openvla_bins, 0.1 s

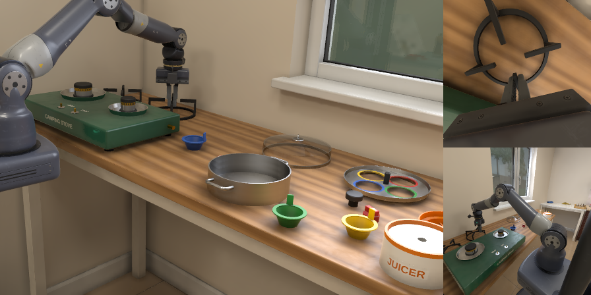R -172 -155 1788, -6 94 33, 100 4 7, 8. Base. Camera 1350, 5 -94 -33

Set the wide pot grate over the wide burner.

128 125 127 128 128 128 1 128 128 128
